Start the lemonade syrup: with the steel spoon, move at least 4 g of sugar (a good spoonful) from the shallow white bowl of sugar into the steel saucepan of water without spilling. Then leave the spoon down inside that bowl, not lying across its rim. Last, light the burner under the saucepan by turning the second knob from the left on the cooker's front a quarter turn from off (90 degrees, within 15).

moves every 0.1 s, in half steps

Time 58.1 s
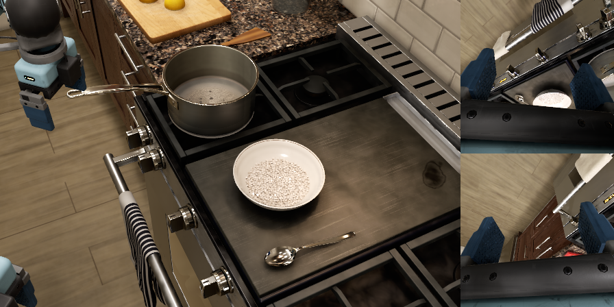C547 R440648315500600500534500594094e395618227 L435657422500600500534500594094e390649503

hold
hold
L503500500
L504502501500502500500
L507504501497506500500
L511506502497508500500
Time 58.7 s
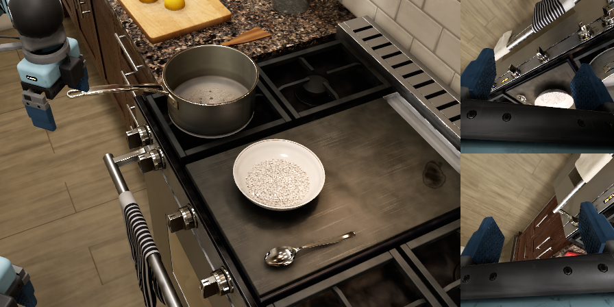C547 R440648315500600500534500594094e395618227 L436658422500600499536501593094e390650503

L514506502497508500500e506516497
L517508502496510502500e507518496
L523508502494512500500e506518497
L524512501494514500500e507516496
L525512499496516499500e511518494
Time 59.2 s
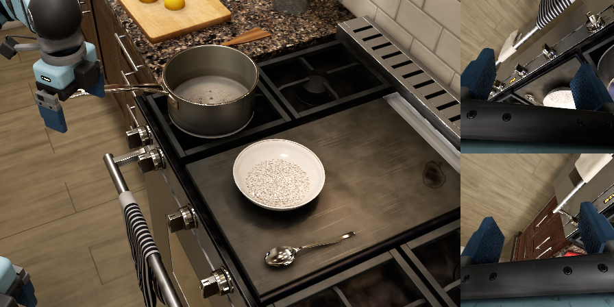C547 R440648315500600500534500594094e395618227 L442661422499600495547505588094e392654502

L530514501496518499500e513520493
L532516498494520500500e514518491
L535516495494522500500e518520490
L535518492494524497500e519522488
L536518490496526496500e521518487
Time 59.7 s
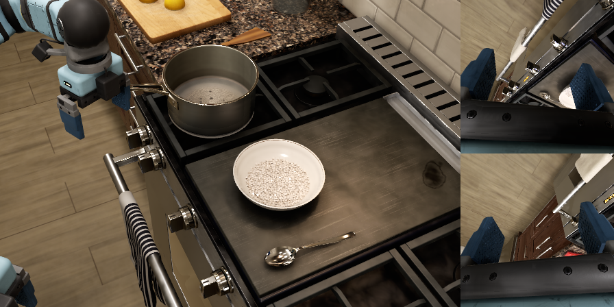C547 R440648315500600500534500594094e395618227 L451665421498599490564509576094e396659499

L541518489497528497500e525516485
L542520485497530497500e529514484
L542520482498530496500e531512482
L543518480498530496500e532506481
L543516477500532494500e533502479
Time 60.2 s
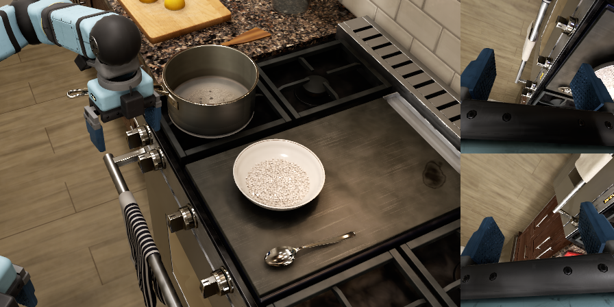C547 R440648315500600500534500594094e395618227 L463670417498599489584508554094e405663494

L543514477501532493500e533500479
L543514475503532494500e536498476
L543512475504534496500e536492476
L542510476505534494500e536490473
L540506478507532493500e533488476
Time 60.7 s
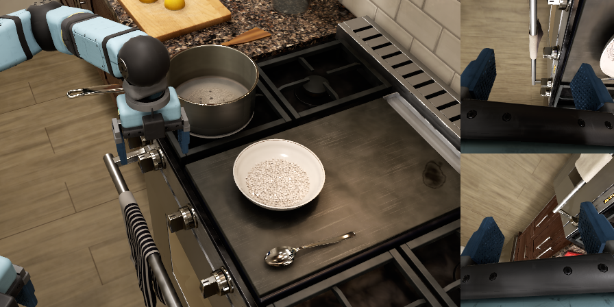C547 R440648315500600500534500594094e395618227 L475674410500600493597502524094e415662487

L538504478507530493500e532480478
L538502480510530493500e531474479
L536500482510528493500e529476478
L535498483510526493500e526478478
L532496486510526495500e523474481
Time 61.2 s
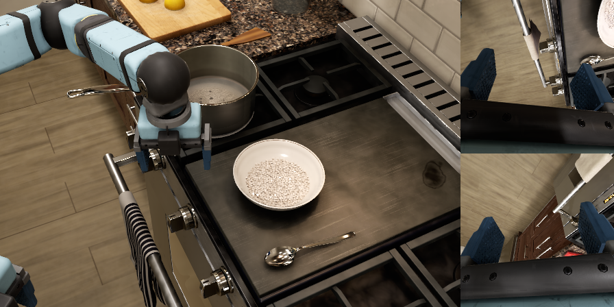C547 R440648315500600500534500594094e395618227 L485674405505600501600495497094e423656481

L531494491510522495500e519470485
L527494492511520494500e518478484
L522492494511518494500e514476488
L521494495510516495500e511476488
L518492498508514497500e511482491
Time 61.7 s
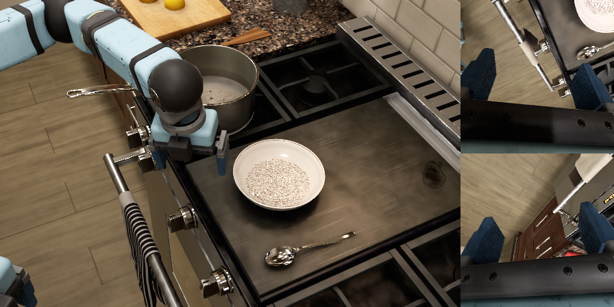C547 R440648315500600500534500594094e395618227 L492672403510599510597493478094e428649477

L516494498506510497500e508482491
L513496501504508498500e507492493
L510494501504506498500e506486497
L504498501
L501498499501502499500
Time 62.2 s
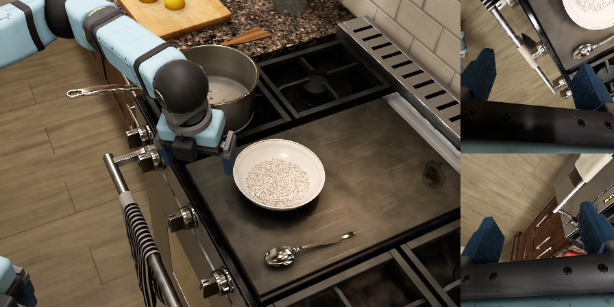C547 R440648315500600500534500594094e395618227 L494671403512598513596492473094e430645475

hold
hold
hold
L513502498500504500500
L528504496501512501492
L553510490503524500500
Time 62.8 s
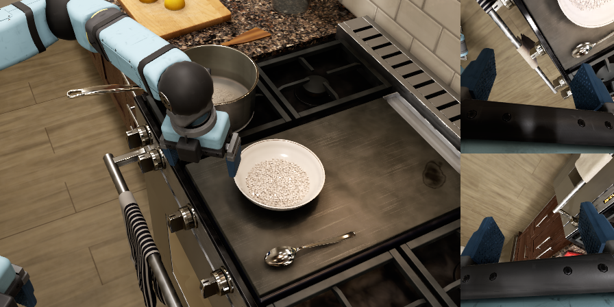C547 R440648315500600500534500594094e395618227 L497671403512598513594492468094e431646474

L576514486504534498484
L593520483506540500500
L604526480506546500492
L608530478506548500500e543498434
L610530480507548498492
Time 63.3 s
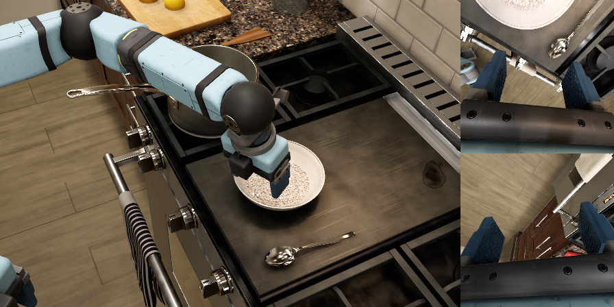C547 R440648315500600500534500594094e395618227 L523678398516598512575496434070e442646459

L607530480506548497500
L604536480506548497494
L596536483506544497500
L580532485506536497500
L556522490503526497500
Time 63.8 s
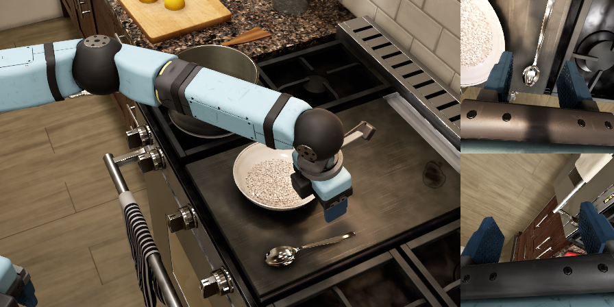C547 R440648315500600500534500594094e395618227 L549687393521597509542499409056e452649436

L534514493503516497500
L517506497501508499500
L506500500501502499497
L500500500500500497497
L500500500499500499497
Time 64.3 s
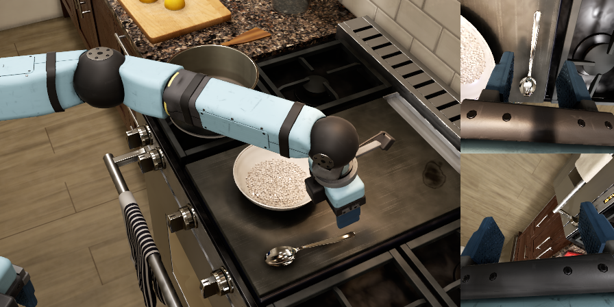C547 R440648315500600500534500594094e395618227 L554689392523597508535500406053e453649431

hold
hold
L496510499499500504500
L493524499497498509490
L487546496495498517500e502512483
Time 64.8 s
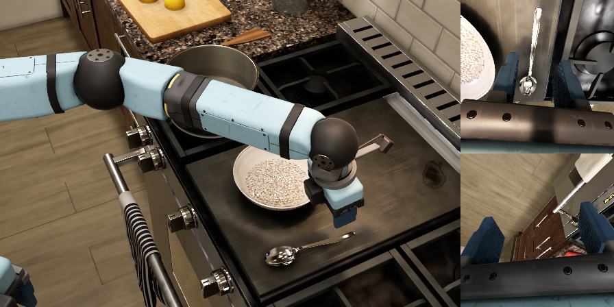C547 R440648315500600500534500594094e395618227 L553691392520598507535500406043e453650430

L483564495491498524493
L481574496491496524500
L481578496492496520500
L489568498493498513500
L496556499497500506500
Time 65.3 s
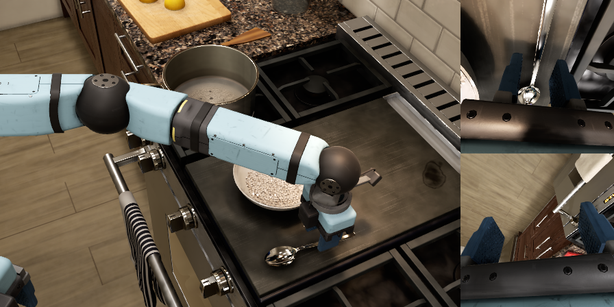C547 R440648315500600500534500594094e395618227 L549709391501600500538500407036e454659423

L499540499
L500526500
L500512500
L500504500
L500502500500500500464
hold
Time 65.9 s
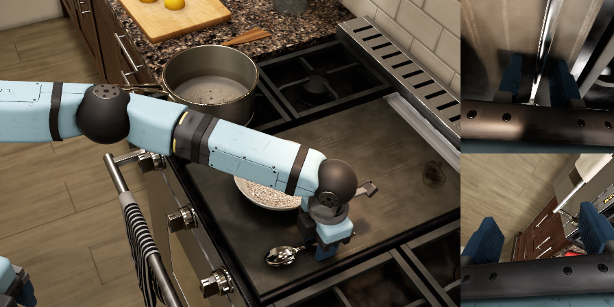C547 R440648315500600500534500594094e395618227 L549716391500600500537500407036e454661421

hold
hold
hold
hold
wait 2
L501490499
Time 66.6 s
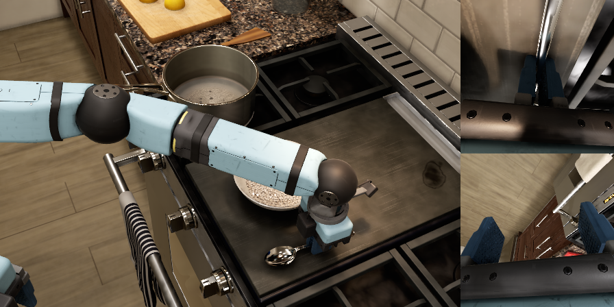C547 R440648315500600500534500594094e395618227 L548716391500600500537500407008e454661422

L501476501
L503450511501498499500
L505430524
L511420546503494491500e500456538
L515422566505488486500
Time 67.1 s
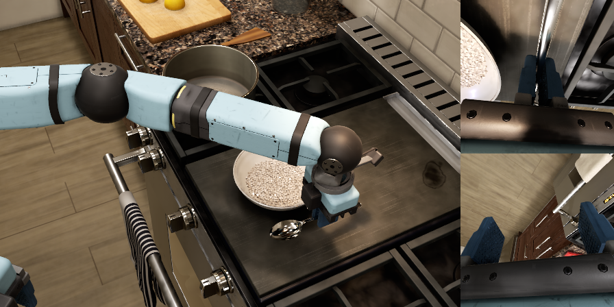C547 R440648315500600500534500594094e395618227 L551700398505600502541500409008e453654427

L518428583508484483500
L520438593509484481500
L520450601512482478500
L520460610515480478500
L520470613514482480500
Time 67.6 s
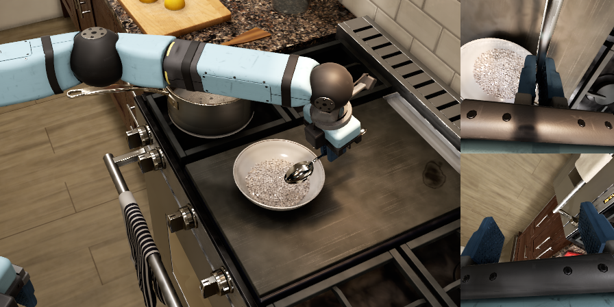C547 R440648315500600500534500594094e395618227 L556685426522596515556500417008e449648443

L522478608512484481500e486484539
L520484598512486484500
L517486584511488488500
L510492559508492491500
L507496537505494494500
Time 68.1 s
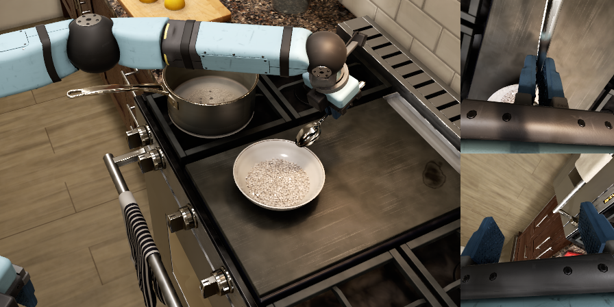C547 R440648315500600500534500594094e395618227 L560682448531591527565500424008e447645449

L502498516
hold
hold
hold
L499500499504500496500
L497502497508500488500
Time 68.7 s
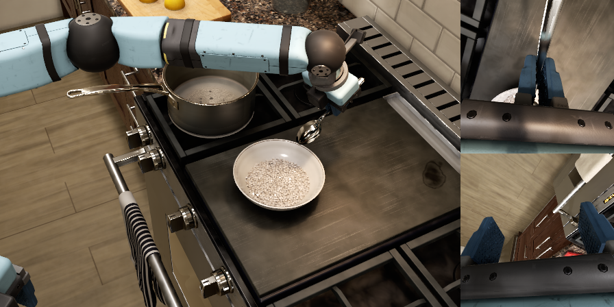C547 R440648315500600500534500594094e395618227 L560681449533590529565501424008e446645451

L493506493514500483500
L487512490519500477500
L484524485520500475500
L480536484519500477500
L480540484515500484500
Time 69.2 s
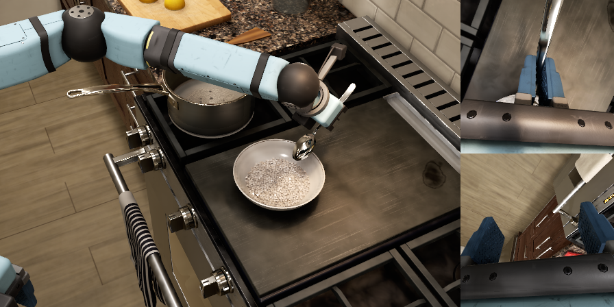C547 R440648315500600500534500594094e395618227 L556687446550575543565500424008e440648462

L483540484508502491500e492508514
L484538485501500499500
L484534488496500504500
L481530485492500509500
L478524482490500510500
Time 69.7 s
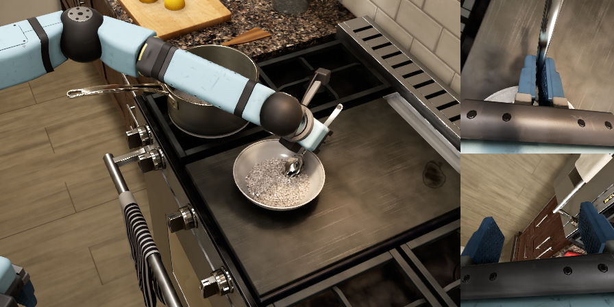C547 R440648315500600500534500594094e394618227 L552697442551575543565500424008e438651464

L478518479490500513500
L477516478490500513500
L474516475489500514500
L472518477486500517500
L475518480482500522500
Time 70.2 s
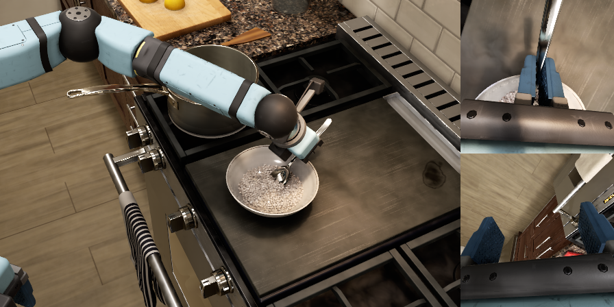C547 R440648315500600500534500594094e395618227 L545699436541584535565500424008e437652465

L478516482480500525500
L485506486477500528500
L493496493477500528500
L499494499477500528500
L501492501477500528500
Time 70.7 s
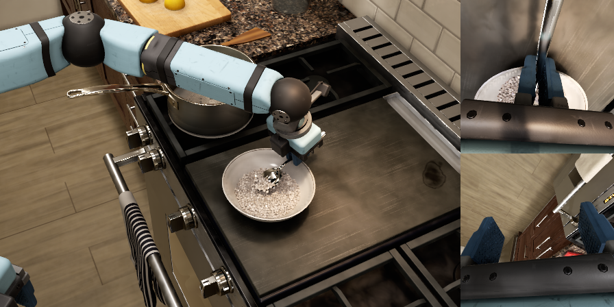C547 R440648315500600500534500594094e394618227 L541700433518597516565500424008e440652462

L503484503477500528500
L504480501478500523500e520488464
L503480500484500517500
L501482501490500513500
hold
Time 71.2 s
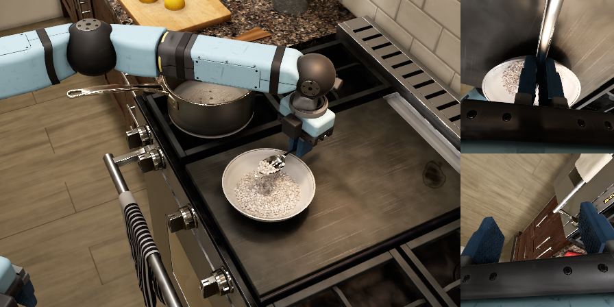C547 R440648315500600500534500594094e395618227 L542696433498600498565500424008e445650453

L501496501499500501500
hold
hold
hold
hold
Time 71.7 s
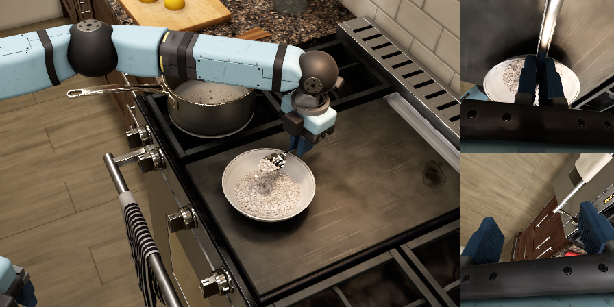C547 R440648315500600500534500594094e395618227 L542695434497600498565500424008e445650453

L497500503500494500500
L492498506500486500500
L485498510500474500500
L478498515500462500500
L468496517499450501500
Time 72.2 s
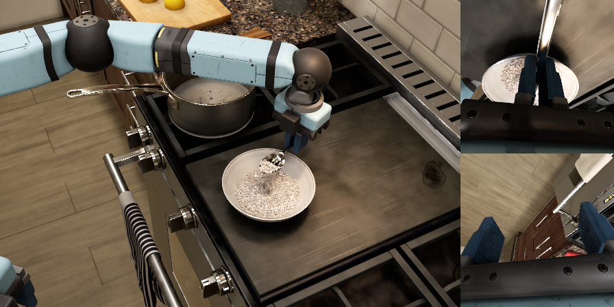C547 R440648315500600500534500594094e395618227 L539695436498600497578500438008e442651458

L457496517499440501500
L451496511500432500500
L448494506500430500500e456492558
L445496497499430501500
L442496492499430501500
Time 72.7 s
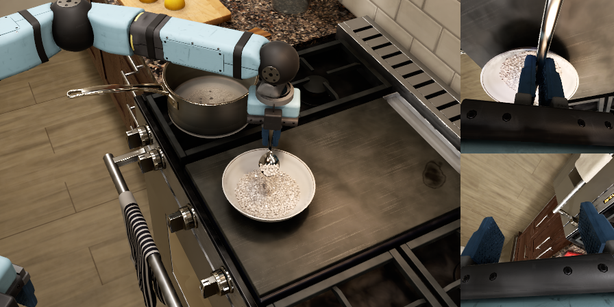C547 R440648315500600500534500594094e395618227 L526694438500600497600500497008e431650473

L443498485499430501500
L446498479499430501500
L447498472499430501500
L448498465500430503500
L451500459500430503500
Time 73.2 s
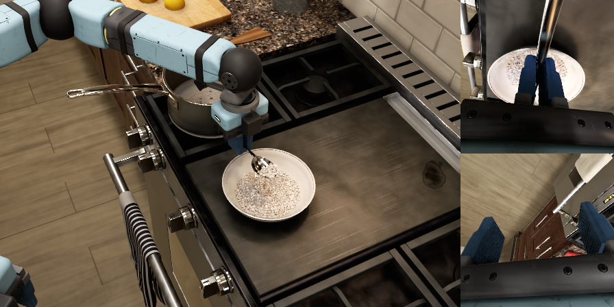C547 R440648315500600500534500594094e395618227 L510693431502600497580500560008e423651482

L455500452501430501500e493492507
L459498450501430501500
L463496446502430504500
L469498443500430506500
L473498441500430506500
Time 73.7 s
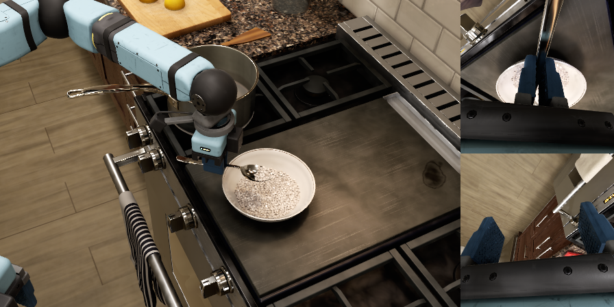C547 R440648315500600500534500594094e395618227 L499693417501600500525500597008e423651482

L478496438499430507500
L483496437499430510500
L487494438498430514500e530500468
L491490439495434520500e529500467
L496486446488444527500e526504470
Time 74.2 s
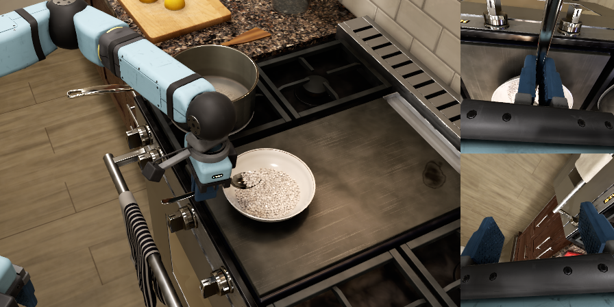C547 R440648315500600500534500594094e395617227 L495691400489599496460500592008e430652474

L499486458480454533500e519508477
L504482479477472536500e514510483
L507482496474490536500e512506484
L507486504474498533500
L510488507477500530500
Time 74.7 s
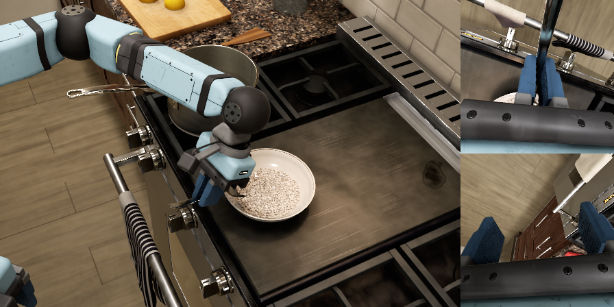C547 R440648315500600500534500594094e395618227 L496687395463589473440500580008e434654469

L514498511478500529500
L517510514480500527500
L519522515486500520500
L519532515493500510500
L516534512499500501500
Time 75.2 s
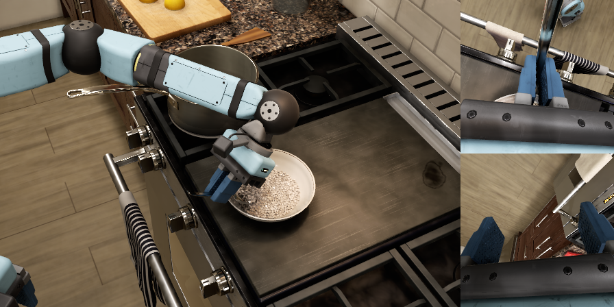C547 R440648315500600500534500594094e395618227 L500689398444572458440500580008e437659464

L514532511503502494500
L517528514507500490500
L520522516510500490500
L523516516508500488500
L525514518508500488500
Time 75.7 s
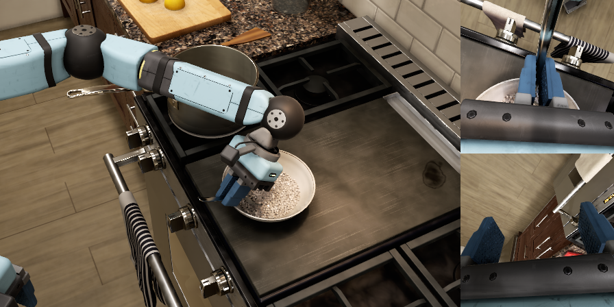C547 R440648315500600500534500594094e395618227 L506697402450578462440500580008e438660462

L525512518511500486500
L525512518512500484500
L525508518516500480500
L525506518519500474500
L517500514519500471500
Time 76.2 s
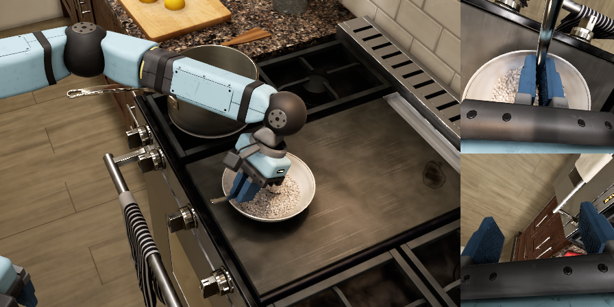C547 R440648315500600500534500594094e395618227 L513700407464590474440500580008e439658462

L509496508522500471500e488478522
L504492504523500470500
L501490499522500468500
L500486500520500470500
L499482499519500474500
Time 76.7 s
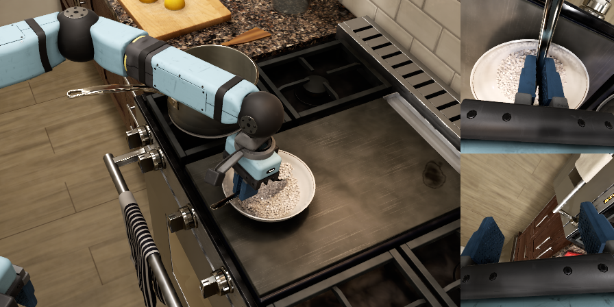C547 R440648315500600500534500594094e395618227 L514698408492599494441500580008e435653468

L499480499515500481500
L497482497510500487500
L497490497504500493500
hold
hold
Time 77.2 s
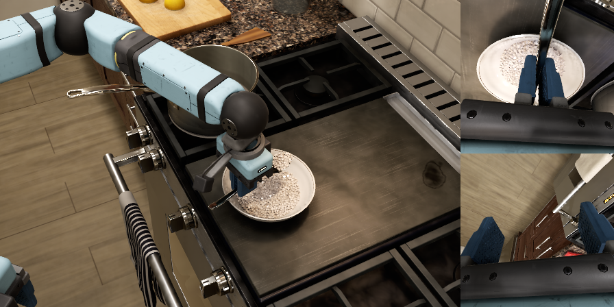C547 R440648315500600500534500594094e395618227 L513695408503600502441501580008e434651470

hold
hold
hold
L500492503501498501500
L497484506
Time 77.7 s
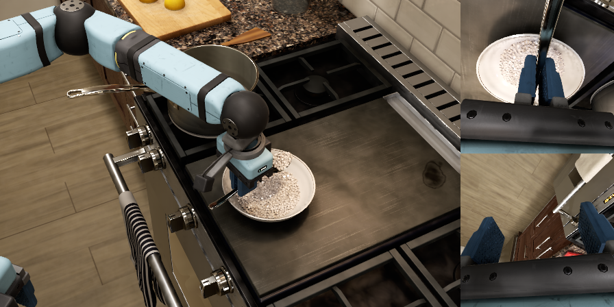C547 R440648315500600500534500594094e395618227 L513694408503600502440500580008e434651470

L495472509500496500500
L493460516500492500500
L490454531500482500500
L484456546500474500500
L481468559500466500500e467486538
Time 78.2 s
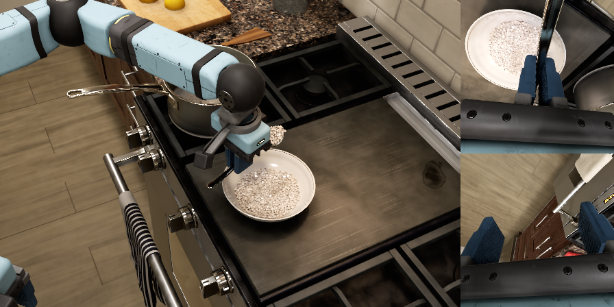C547 R440648315500600500534500594094e395618227 L511684415502600502430500572008e431648474

L481480567500458500500e464484541
L481490573500456500500e462492538
L481496576500456500500
L481498578500456500500
L480498583500456500500
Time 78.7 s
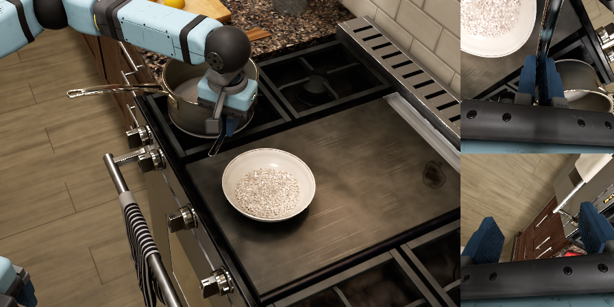C547 R440648315500600500534500594094e395618227 L505681435501600502407500537008e420646485

L481500584499456499500
L481500587498458496500
L483500585497462494500
L485498577494466489500
L492494553488476478500
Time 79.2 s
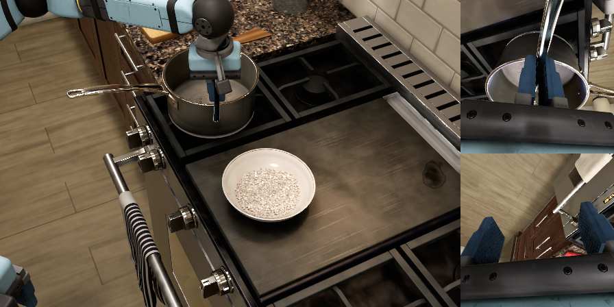C547 R440648315500600500534500594094e395618227 L501681458506600500400506499008e406646495

L497490527483488468500
L499486510482496464500
L501484501480500462500
L500484500480500460500
L497482500479500458500
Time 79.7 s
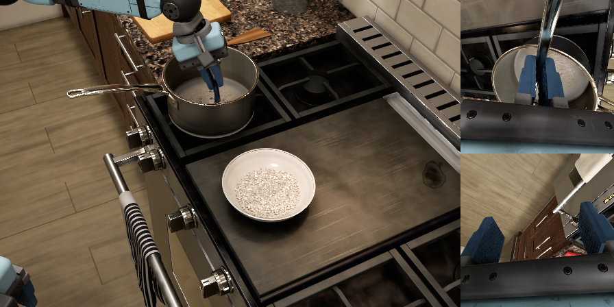C547 R440648315500600500534500594094e395618227 L500677462539591484408538490008e389645504

L496482502479500458500
L496484502480500460500e437498520
L494486503480500460500e443502517
L494486503478502460500
L492486503479502458500
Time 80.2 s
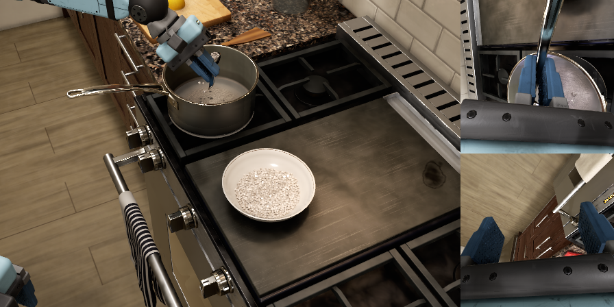C547 R440648315500600500534500594094e395618227 L499673462567568470426565481008e372644509

L490488505480500460500
L490488505480500460500
L489490506479500461500
L489492506483500465500
L492494506486500471500
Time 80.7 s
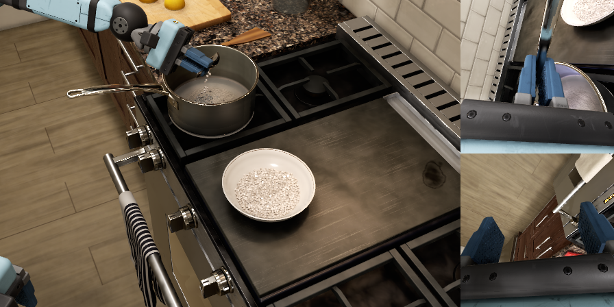C547 R440648315500600500534500594094e395618227 L496670464587528460457584465008e360647510

L493496504489500479500
L496498502493500487500
L499500499497500494500
hold
hold
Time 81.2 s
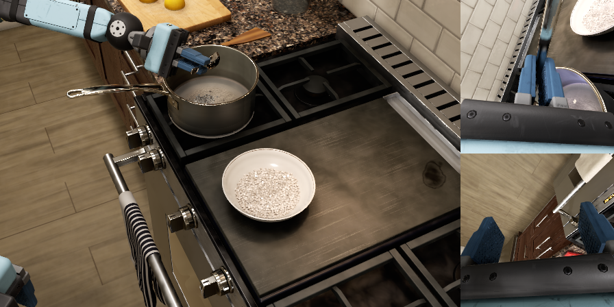C547 R440648315500600500534500594094e395618227 L495669464590516459467586460008e357657510

hold
hold
hold
L501498499503500506500
L504498496509502514500
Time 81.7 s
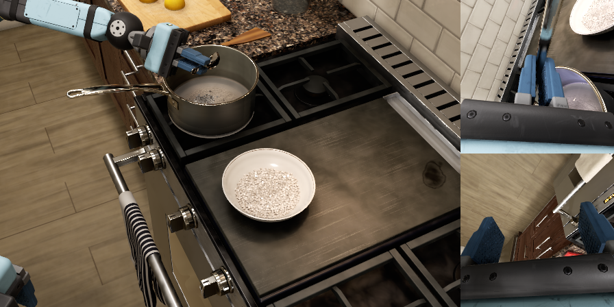C547 R440648315500600500534500594094e395618227 L495669464589518459465585461008e358655510

L507498487514508526500
L509500481518512536500
L509504479524516542500
L506506476527522544500
L501506473528528543500
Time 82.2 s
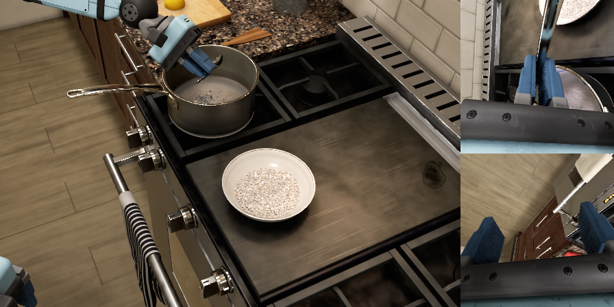C547 R440648315500600500534500594094e395618227 L497670460575549456438576480008e369643509

L498508470528534540500
L491510469525540535500
L488510469522546529500
L486508474519552523500
L484508476518554519500
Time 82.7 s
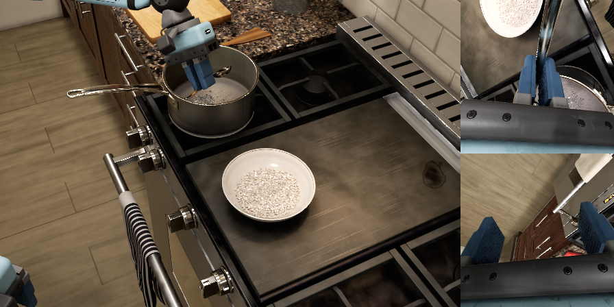C547 R440648315500600500534500594094e395618227 L495672452535580451418551524008e386644505

L485506481519554515500
L485506483519556515500
L488506486519556512500
L491506489517556511500
Re500500500 L495504490517556508500e549496474
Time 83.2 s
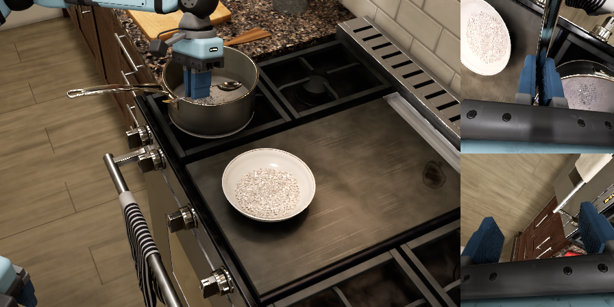C547 R440648315500600500534500594094e395618227 L491674447495591459441531575008e400646499

L498504493516556507500e546494475
L503502494516558504500
L507506496516558504500
Re500500500 L511504497514558502500e543492472
L515504495511558502500
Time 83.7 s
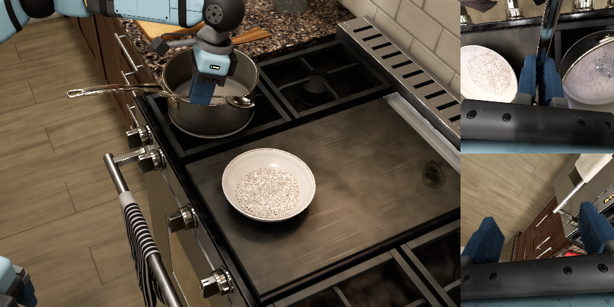C547 R440648315500600500534500594094e395618227 L492675446474595481490517598008e412645491

L520504497510558501500
L525506496511558500500
L528508496511558500500
L532510495508558500500
L537512493508558500500
